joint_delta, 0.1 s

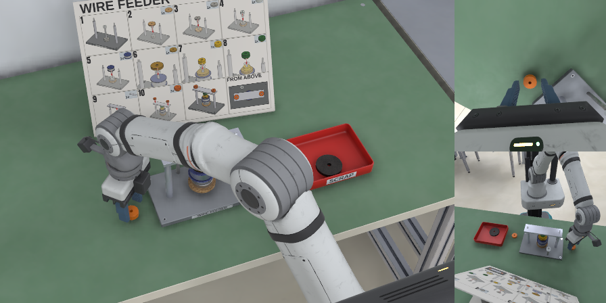R joints -13 32 89 0 60 -18, 625 127 884, 0 0 -100, 51 -86 0, 44. Torso joints 371. Camera -191 506 2099, 52 -39 -76, -59 -81 2

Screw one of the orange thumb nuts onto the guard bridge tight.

R499509510500481501500
